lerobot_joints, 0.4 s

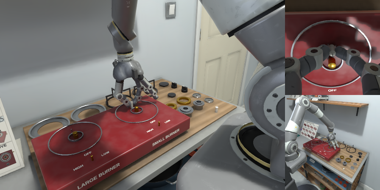R joints -8 34 -27 107 6 50 62, 569 -134 932, 0 -4 -100, -23 -97 4, 6, tips 0 -16 175, 30 103 173, 0 13 177, -30 101 174. Torso joints 780. Base. Camera 47 322 1289, 64 -64 -43, -73 -68 -6
{"j1.pos": -7.7, "j2.pos": 34.0, "j3.pos": -26.6, "j4.pos": 107.4, "j5.pos": 5.5, "j6.pos": 49.5, "j7.pos": 61.8, "grip.pos": 4, "thumb_x.pos": 0.0, "thumb_y.pos": -16.0, "thumb_z.pos": 175.3, "index_x.pos": 30.3, "index_y.pos": 102.8, "index_z.pos": 173.5, "middle_x.pos": 0.0, "middle_y.pos": 12.9, "middle_z.pos": 177.5, "ring_x.pos": -30.3, "ring_y.pos": 101.3, "ring_z.pos": 174.0, "t1.pos": 780.0, "forward.pos": 0.0, "left.pos": 0.0, "turn_left.pos": 0.0}

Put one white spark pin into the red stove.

{"j1.pos": -7.4, "j2.pos": 34.9, "j3.pos": -26.2, "j4.pos": 107.4, "j5.pos": 6.3, "j6.pos": 48.5, "j7.pos": 61.8, "grip.pos": 0, "thumb_x.pos": 0.0, "thumb_y.pos": -2.6, "thumb_z.pos": 169.8, "index_x.pos": 30.3, "index_y.pos": 107.8, "index_z.pos": 170.1, "middle_x.pos": 0.0, "middle_y.pos": -7.4, "middle_z.pos": 168.3, "ring_x.pos": -30.3, "ring_y.pos": 101.0, "ring_z.pos": 174.2, "t1.pos": 779.4, "forward.pos": 0.0, "left.pos": 0.0, "turn_left.pos": 0.0}
